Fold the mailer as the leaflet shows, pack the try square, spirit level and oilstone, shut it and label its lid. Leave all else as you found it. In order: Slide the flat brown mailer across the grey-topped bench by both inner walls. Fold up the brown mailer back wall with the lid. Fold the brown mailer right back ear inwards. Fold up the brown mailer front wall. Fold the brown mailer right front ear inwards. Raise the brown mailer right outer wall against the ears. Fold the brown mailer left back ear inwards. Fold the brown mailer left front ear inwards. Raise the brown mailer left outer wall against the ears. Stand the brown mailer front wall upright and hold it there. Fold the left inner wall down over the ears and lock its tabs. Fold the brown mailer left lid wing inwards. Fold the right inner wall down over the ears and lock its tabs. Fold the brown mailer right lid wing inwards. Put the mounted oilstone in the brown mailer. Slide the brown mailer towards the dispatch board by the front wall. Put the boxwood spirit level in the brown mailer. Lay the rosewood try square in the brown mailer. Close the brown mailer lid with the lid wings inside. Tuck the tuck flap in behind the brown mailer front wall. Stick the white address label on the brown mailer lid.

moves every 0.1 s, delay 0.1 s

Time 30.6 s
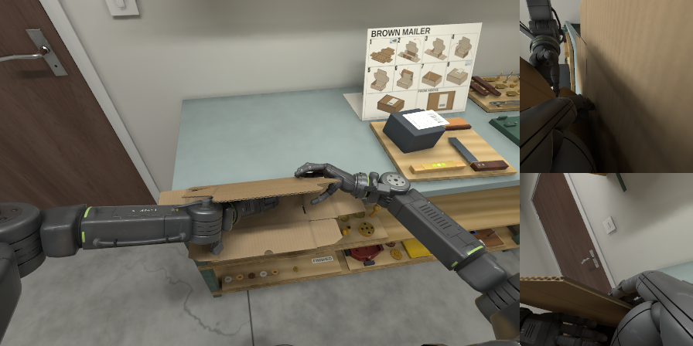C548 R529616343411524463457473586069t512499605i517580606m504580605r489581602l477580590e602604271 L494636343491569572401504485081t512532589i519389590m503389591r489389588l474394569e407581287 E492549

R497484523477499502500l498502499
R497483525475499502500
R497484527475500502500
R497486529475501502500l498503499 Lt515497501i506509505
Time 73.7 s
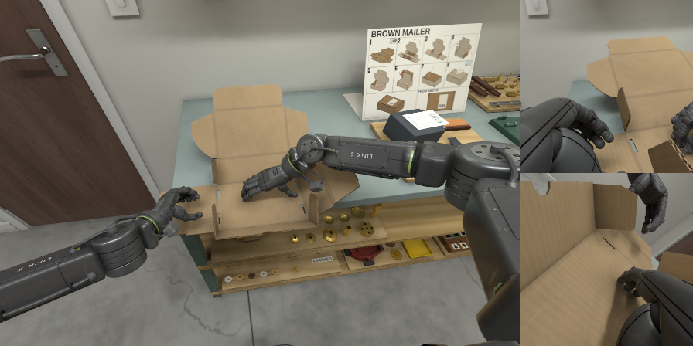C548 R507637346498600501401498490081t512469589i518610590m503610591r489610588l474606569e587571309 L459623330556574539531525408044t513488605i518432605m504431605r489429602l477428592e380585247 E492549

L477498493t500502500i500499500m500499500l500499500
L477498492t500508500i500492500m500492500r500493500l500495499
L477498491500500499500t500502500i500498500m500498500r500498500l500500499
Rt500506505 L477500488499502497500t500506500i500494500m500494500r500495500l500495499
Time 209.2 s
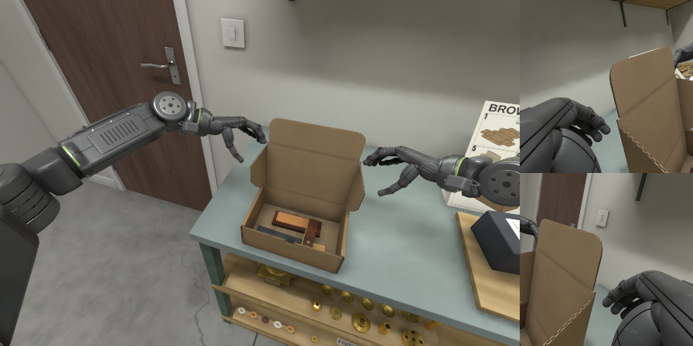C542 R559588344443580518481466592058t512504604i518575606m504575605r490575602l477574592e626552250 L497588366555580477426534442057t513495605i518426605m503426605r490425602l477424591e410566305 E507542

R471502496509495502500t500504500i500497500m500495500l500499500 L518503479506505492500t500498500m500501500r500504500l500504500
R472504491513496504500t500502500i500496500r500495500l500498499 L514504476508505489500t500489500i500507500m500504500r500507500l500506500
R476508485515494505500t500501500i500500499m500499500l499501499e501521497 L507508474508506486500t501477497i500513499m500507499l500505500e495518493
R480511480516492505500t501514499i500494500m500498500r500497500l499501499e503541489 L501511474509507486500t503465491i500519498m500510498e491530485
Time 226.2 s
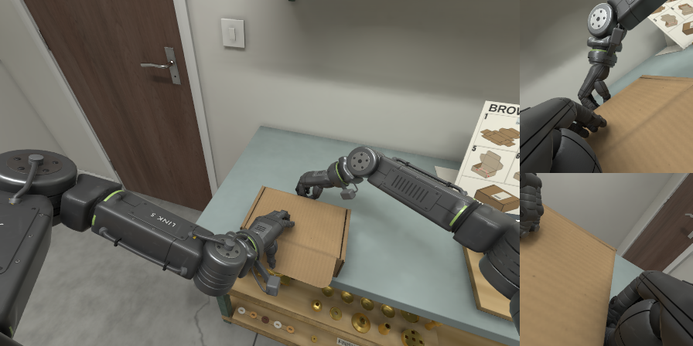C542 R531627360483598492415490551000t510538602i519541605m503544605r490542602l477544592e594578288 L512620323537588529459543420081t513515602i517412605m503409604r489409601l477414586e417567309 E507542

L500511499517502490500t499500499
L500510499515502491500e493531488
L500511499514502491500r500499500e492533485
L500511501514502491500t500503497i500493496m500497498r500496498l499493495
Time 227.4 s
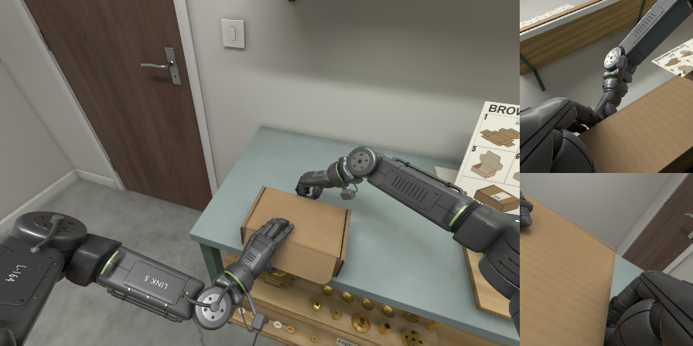C542 R531627360483598492415490551000t510538602i519541605m503544605r490542602l477544592e594578288 L513626324558561555470578446081t515517598i517406602m503404602r489404599l476407582e413587300 E507542

Lt501499501l500501500
L500499501502501499500t499503500i500504502m500504503r500505503l500504503
L499497501505502497500t497503500l500505504
L499494502508504495500t498502499i500506502m500505502r500506503l500505504
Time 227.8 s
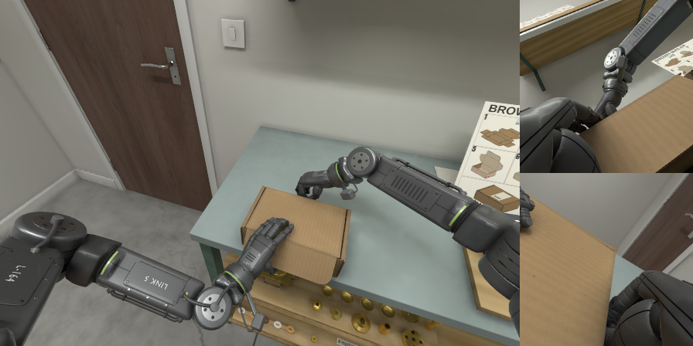C542 R531627360483598492415490551000t510538602i519541605m503544605r490542602l477544592e594578288 L513626324558560555470579447081t515519599i517408603m503406603r489406600l476408583e413587300 E507542

L500492503510505494500m500506502r500505501l501505503
L501488505508505495500t498499500i500503501m500505501r500505500l501504502
L502485506503503498500m500504501
L502483506499500501500t498495502i500505501m500499499r500505500l500504502
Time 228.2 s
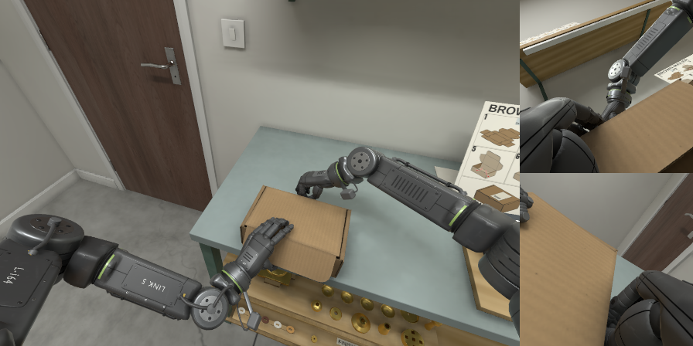C542 R531627360483598492415490552000t510537602i519541605m503544605r490542602l477544592e594578288 L513623325564551557472585456081t515520598i517413605m503412605r489413602l477414587e412587299 E507542

Ri500501500 L502483506495498503500t498492503i500506501
L502484505493497505500i500505501m500498500e500484508
L503484505492497506500
Rt500501499 L503485505491497507500t498498500i500504501r500503501
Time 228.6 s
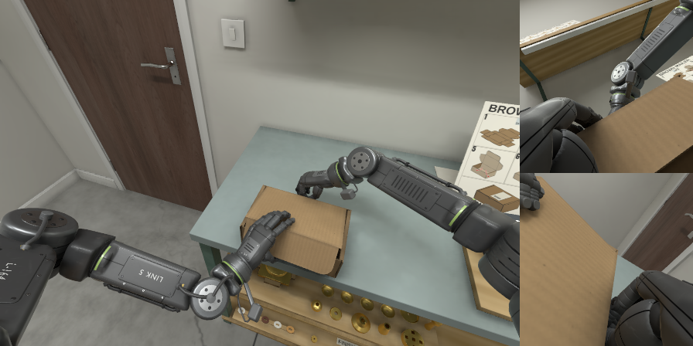C542 R531627360484598492415490552000t510537603i518540605m503544605r490542602l477544592e594578288 L514618327560558555469580449081t514515600i518416605m503411605r489416602l477417588e411582301 E507542

R499499498 L503485505489497508500t499499500
L503485506488497508500
Ri501502501m500499500 L504484506487497509500t501499501r500501500
L504484506487497509500
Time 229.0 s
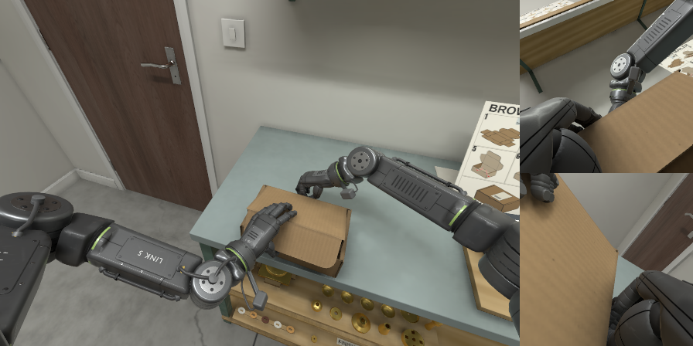C542 R531627360484598492415490552000t510537602i518540605m503543605r490542602l477544592e594578288 L514614328554568550465572440081t513516599i518417606m503411605r490417602l477418588e412576304 E507542

L504484505486497509500
L503488504488497508500t501497501i499504501e507475510
L502493502e507483507
Ri501501500 Lt502498501e504491504
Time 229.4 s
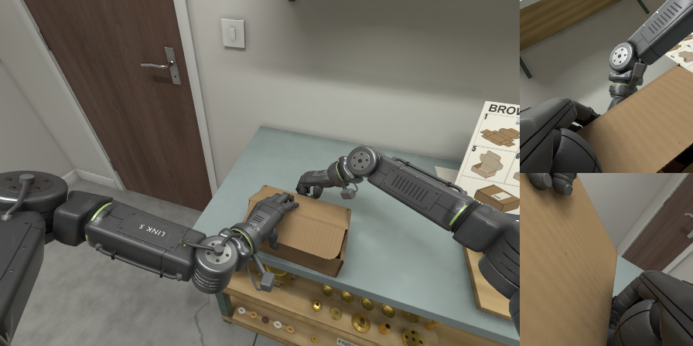C542 R531627360484598493415490552000t510537602i519541605m503543605r490542602l477544592e594578288 L515609330545579540461558429081t514516600i518416605m503411605r490416602l477418588e414568307 E507542

hold
hold
hold
L503498506498500502500
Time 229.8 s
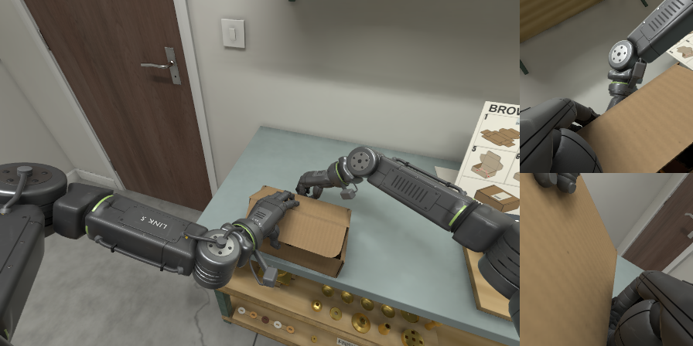C542 R531627360484598492415490552000t510537602i519540605m503543605r490542602l477544592e594578288 L515609330545580540461558428081t515517600i518416605m503411605r490416602l477418588e414567307 E507542

L505495510496500503500
L505496512495500503500
L505498510495500503500
L504501509496500503500t500498501i499505501l500494497
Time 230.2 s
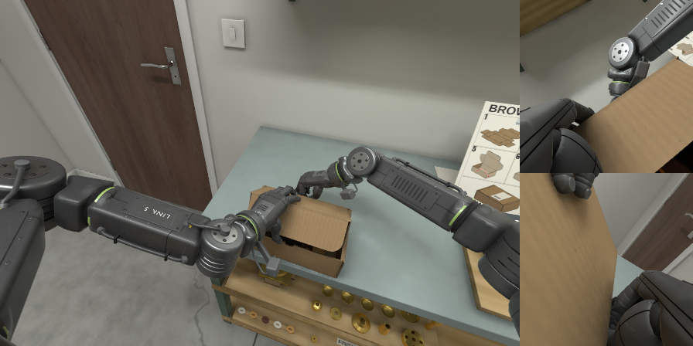C542 R531627360484598492415490552000t510537602i519540605m503543605r490542602l477544592e594578288 L516608333543583537459554426081t516517600i517416606m503411605r490417602l477418588e415564308 E507542

L504501508496500503500
L504503507495500503500
L503506506494500503500t499498501i500504501l500502501e507491504
L503507505494500503500
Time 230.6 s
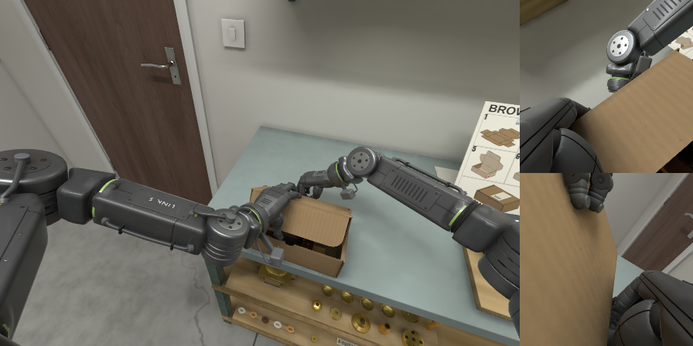C542 R531627360484598493415490552000t510537602i519540605m503543605r490542602l477544592e594578288 L517608335540585533457549424081t516517600i517416605m503411605r490417602l477412586e417562309 E507542

L503508505494499503500
L503507504495499503500t498498501l500499499
hold
Lt498497501i500506501l500496498
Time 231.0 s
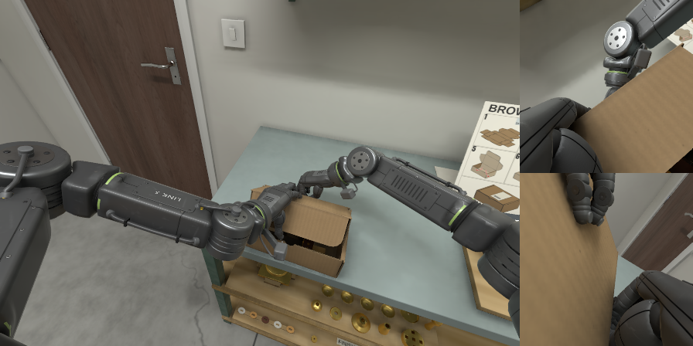C542 R531627360484598493415490552000t510537602i519540605m503543605r490542602l477544592e593578288 L517610336537588531457545422081t515518600i517416606m503411605r490417602l477414586e419560311 E507542

Li500505501l500496498
hold
L500502501498501500500i500504501l500501500
hold
hold
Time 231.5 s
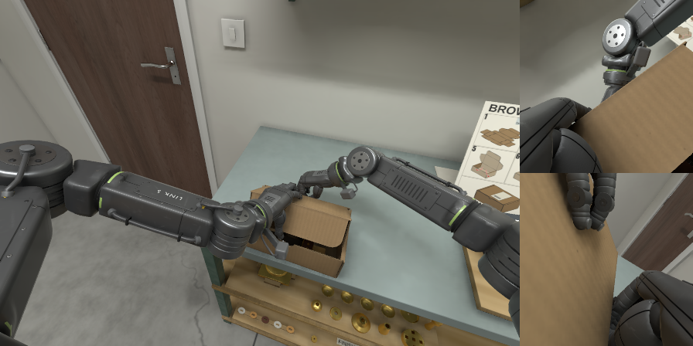C542 R531627360484598493415490552000t510537602i519540605m503543605r490542602l477544592e594578288 L517610336537588530457545422081t515517600i517417606m503411605r490417602l476411585e419560310 E507542

Ll500498499
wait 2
L501502500497500501500
L501502501493500503500
L501502501491500504500
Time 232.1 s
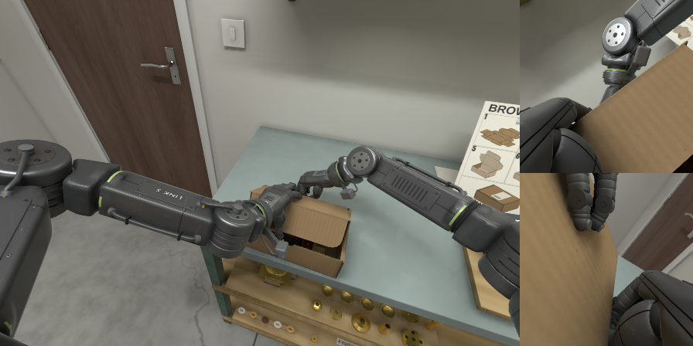C542 R531627360484598492415490552000t510537602i519540605m503543605r490542602l477544592e594578288 L518610337535590527456541420081t515517600i517416606m503411605r490417602l476410584e419559311 E507542

L501501500491500504500
L500502499493500504500
Rt500502500 L500503499493500504500
hold
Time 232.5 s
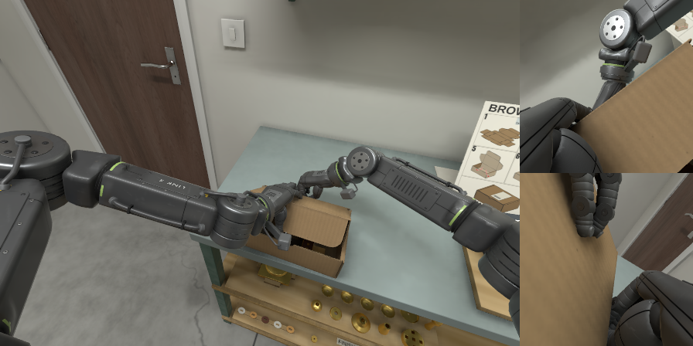C542 R531627360484598493415490552000t510537602i519540605m503543605r490542602l477544592e594578288 L517610337532592521455534418081t515517600i518414605m503411605r490415602l476410584e420556311 E507542

Li499508502r499503501
Ri500501500
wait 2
L500503500501500499500
L500502500505500496500
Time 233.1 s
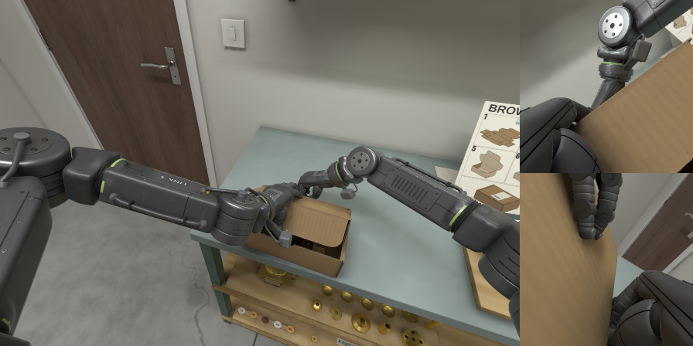C542 R531627360484598492415490552000t510537603i519540605m503543605r490542602l477544592e594578288 L517610337532592521455534418081t515517600i517414605m503411605r489415602l476410584e420556311 E507542

L500502501508501494500
L500501501509501494500
L500502500507501495500e497511498
L499504499505500496500t500496502m500501500r501500500
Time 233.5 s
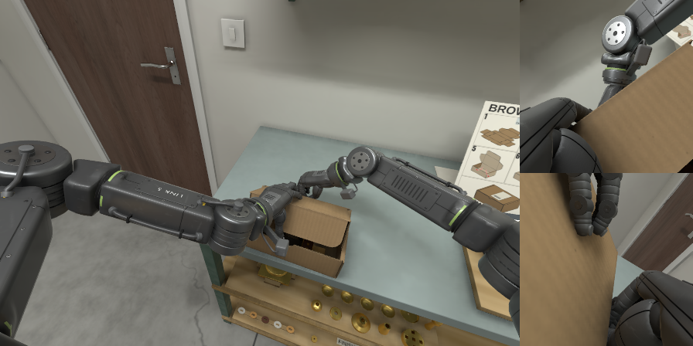C542 R531627360483598492415490551000t510537603i519540605m503543605r490542602l477544592e594578288 L518610337538587531457546422081t514517600i517419606m503411605r489418603l476410584e418561310 E507542

L499505499503500496500t500492503i500505500m500504501r501500500
L499505499503500497500t500491503i500506500
Lt500490502i500507500m500504500
Ri501502501 Lt501491502i500508500m500503500r500501500
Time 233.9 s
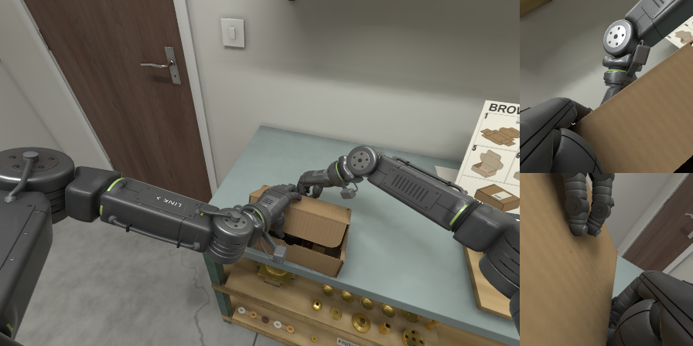C542 R531626360484598492415490551000t510537603i519540605m503543605r490542602l477544592e594578288 L518611337539585535458550424081t514511602i517420606m503415606r490418603l476410584e418563310 E507542

Lt501492502i500509501
Lt501491502i500510501m500502500l500501500
Rt499501499 Lt501490502r500501500
Lt501489502i499511501
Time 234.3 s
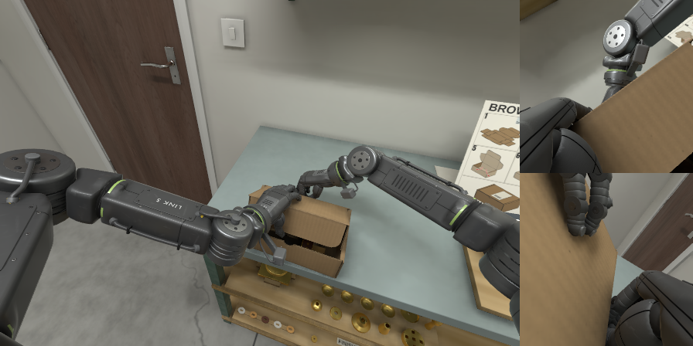C542 R531626360483598492415490551000t510537602i519541605m503543605r490542602l477544592e594578288 L517611337539585535458551425077t514509603i517421606m503417606r490419603l476411584e418563310 E507542

Lt501487503i499515500m500504500r500502500l500499500
Ri500501500 Lt501487502i499516500
Lt502484503i500519499m500509500r500502500
Lt502478504i500520498m500509499r500502500l501502501
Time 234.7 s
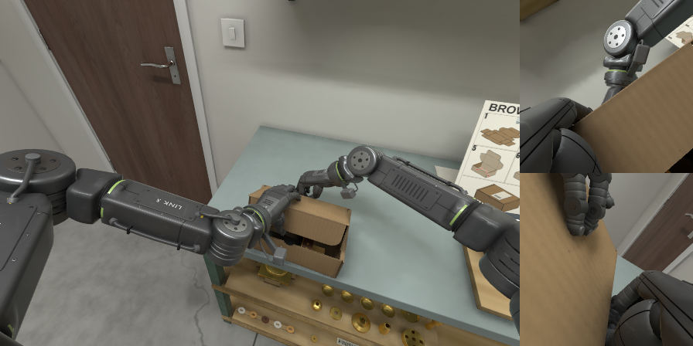C542 R531626360483598492415490551000t510537602i519541605m503543605r490542602l477544592e594578288 L518611337540585536459551425070t513505604i517423606m503421606r490421603l476410584e418563310 E507542

L500502499t502484503i500516499m500506499
Ri500499500 L499504498499501499500t500498500i499503500m500499500r500499500l500499500
L498504497501501498500t499509498i499494501m500494501
L498505496502501498500t499510498i500492501m500493501r500497500l499498498
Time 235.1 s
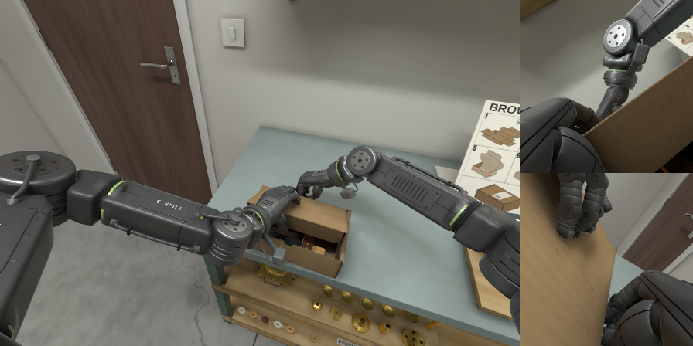C542 R530626360483598492415490551000t510537602i520542605m503543605r490542602l477544592e594578288 L517612337541584535459551425064t515502605i517426606m503424606r490421603l476410584e417564309 E507542

Rt499502500 L498506497502501498500t498502500i501499500m500501500r500501500l500503502
Ri499499500 L499505498t498488501i501507499m500505499r500508500l500507504
L499503498500501500500t499472502i500515499m500509499r500510500l501510505
L499502497499501501500t501459498i499521498m500512499l501513505
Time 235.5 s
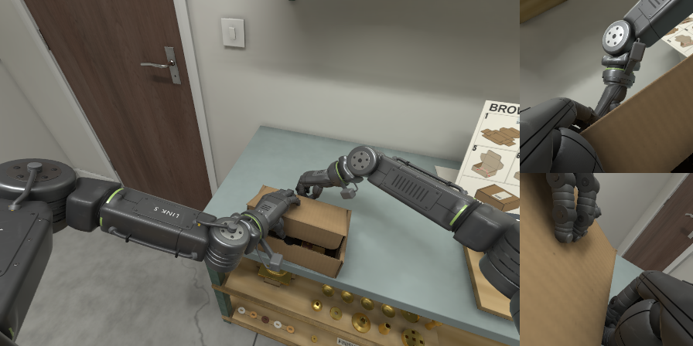C542 R531626360483598492415490551000t510537603i519541605m503544606r490542602l477544592e594578288 L517613336543583536459553426062t513499606i518426605m503424605r490425603l476417589e417567309 E507542

L499502496498501502500t502468498i499520498m500512499l500511503
L499502496498500502500t502483497i500515498m500508499l500509501
Ri500499500 L499503496497500502500t501501499i500511499m500506499l500506500
Lt500509500i500508500m500505500r500501500
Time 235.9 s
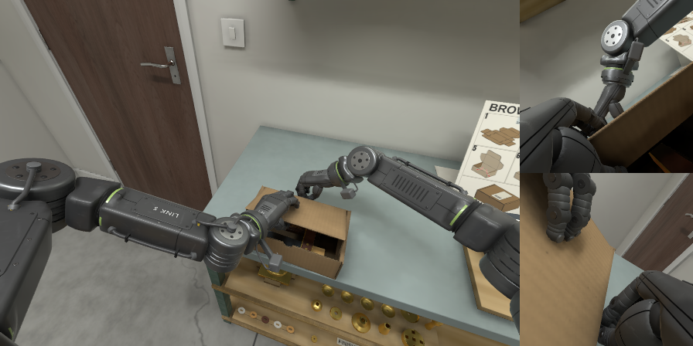C542 R531626360483598492415490551000t510537603i519541605m503544606r490542602l477544592e594578288 L517614336542584535458552426042t514482605i518429605m503427605r490427603l477431591e417566309 E507542

Lt500512500i500505500m500503500
Lt500508500i500504500
Lt500505500i500504500m500503500r500500499
Ri499498499 Lt499503500i500503500m500502500
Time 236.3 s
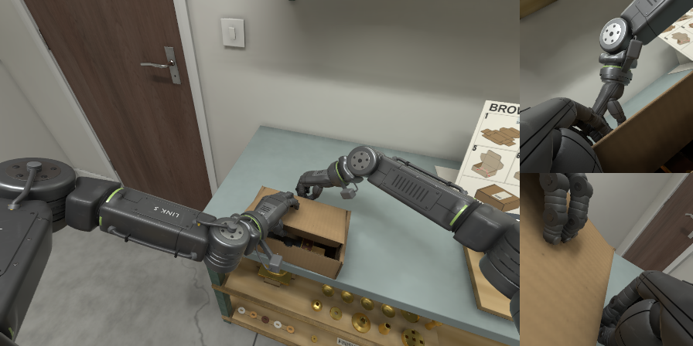C542 R531626360483598492415490551000t510538603i519541605m503544606r490542602l477544592e594578288 L517614335541584534458551425057t515496605i518428605m503426605r490427602l477432591e417566309 E507542

Lt499502500i500502500
Lr500501500
L500501499t498500500
hold
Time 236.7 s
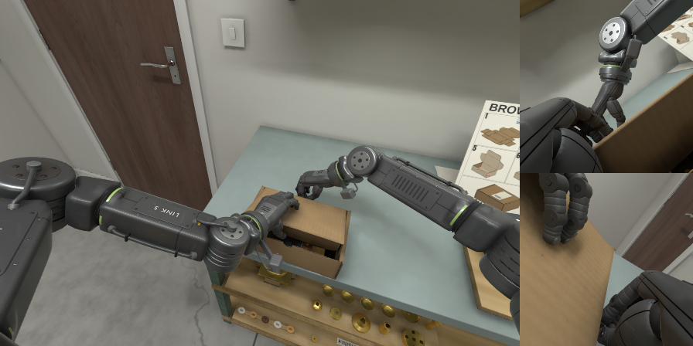C542 R531626360483598492415490551000t510538603i518541605m503544606r490542602l477544592e594578288 L517614335541585534457551425061t514501605i517428605m503426605r490427602l477432591e417566309 E507542

Lt498499500i500502500
hold
hold
Lt498498500
Rt500501499 L500500499498500501500t499499500i500501500m500501500r500500501
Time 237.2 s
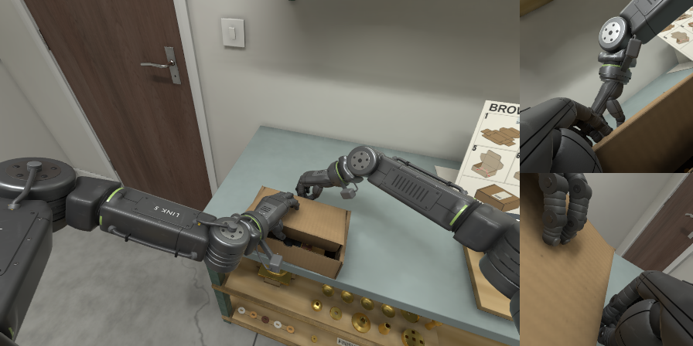C542 R531626360483598492415490551000t510538603i518541605m503544606r490542602l477544592e594578288 L517614335541585534457550425062t514502605i517427605m503426605r490427602l477432591e417566309 E507542

L499497497494500504500t500499500r500500501
L498495495489500508500m500501500r500501500
L497493494485500510500i500501500m500501500e507466506
R500497500 L497492493483500511500t500499500i500500501m500501500r500500499l500499500
